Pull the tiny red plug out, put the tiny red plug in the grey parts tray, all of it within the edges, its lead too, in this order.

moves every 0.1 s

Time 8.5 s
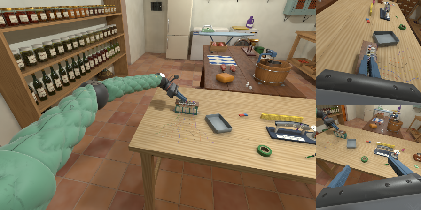C532 R632596338503544590594468512110e623679224 L544639483580557482478499402007e435577386

L499495499
L499492499
L499490498
L499489498
L499492498
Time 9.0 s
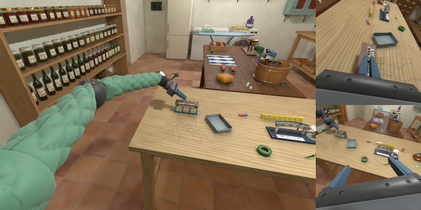C532 R632596338503544590594468512110e623679224 L544636483580557482478500402007e434576386

L500495499
hold
hold
hold
L499491498
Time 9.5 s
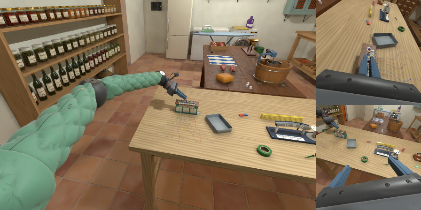C532 R632596338503544590594468513110e623679224 L544636483580557482478499402007e434575386

L499483496
L499472491
L498464484
L497456476
L498452470500499500500e474474498
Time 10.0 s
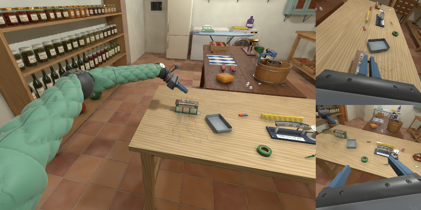C532 R632596338503544590594468513110e623679223 L543619475580557482479500402007e423566386

Re500500503 L498453468500497500500e473470496
L499453468500495501500
L500453469500493501500
L501452469500492501500
L502452470500491502500
